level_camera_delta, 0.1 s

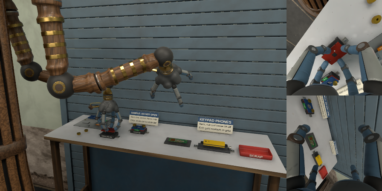R 146 221 1122, 23 59 77, 90 -43 6, 195, tips 0 -110 179, 109 0 179, 0 109 179, -109 0 179. L -215 512 1303, 0 100 0, -95 0 31, 67, tips 0 42 177, 29 1 178, 0 -44 178, -30 0 178. Base. Camera 571, 0 23 97, 100 0 0

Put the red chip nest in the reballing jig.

R500500500500500500500 L500503500500500500485t500497499i491499496m500507498r509500496
